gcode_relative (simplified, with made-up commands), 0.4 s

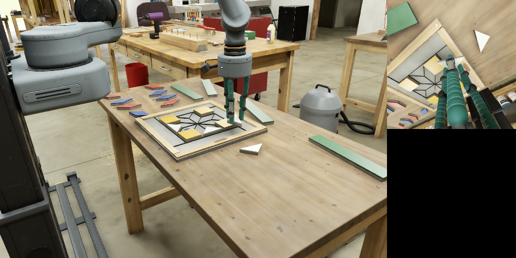R 525 -74 72, 0 0 -100, 11 -99 0, 32. Base. Camera -17 -776 451, 44 79 -43, 86 -50 -4

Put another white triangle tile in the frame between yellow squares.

G91 G1 X15.6 Y86.2 Z-1.6 A0.2 B0.2 C14.1 S28.4
